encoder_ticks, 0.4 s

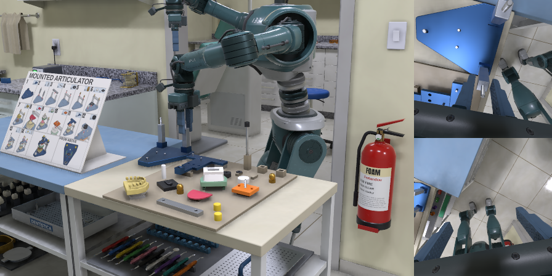R joints 116 37 -92 106 -66 97 -109, 398 -124 1191, 0 0 -100, 0 -100 0, 110. L joints 88 56 -102 120 81 -79 26, 379 219 955, 0 1 -100, -64 -77 -1, 27. Torso joints 464. Base. Camera 416 1707 1332, -7 -96 -26, -100 8 -2
3368,2466,1006,3259,1299,3156,808,110,3044,2685,886,3417,2974,1148,2342,27,464,0,0,2048

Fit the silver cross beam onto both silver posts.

3369,2465,1006,3259,1299,3156,809,110,3095,2728,927,3432,3043,1089,2300,27,464,0,0,2048
